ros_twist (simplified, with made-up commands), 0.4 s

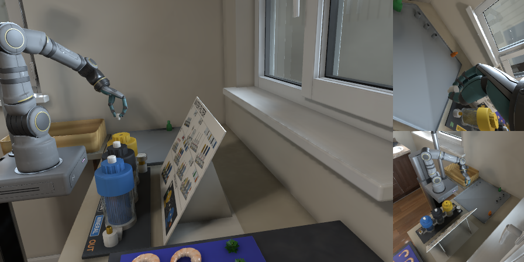R 326 174 183, -3 -20 -98, 99 -14 0, 13, tips 13 25 104, 17 51 105, 3 49 106. Base. Camera 484 -1009 449, 12 95 -29, 99 -14 -5

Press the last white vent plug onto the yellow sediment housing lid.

twist: {linear: {x: 0.035, y: -0.253, z: 0.069}, angular: {x: 0.00, y: 0.00, z: -0.63}}
gripper: {position: 0.000}
thumb: {thumb_x: 0.000, thumb_y: 0.000, thumb_z: 0.000}
index: {index_x: 0.000, index_y: 0.000, index_z: 0.000}
middle: {middle_x: 0.000, middle_y: 0.000, middle_z: 0.000}
cmd_vel: {linear: {x: 0.000, y: 0.000}, angular: {z: 0.000}}
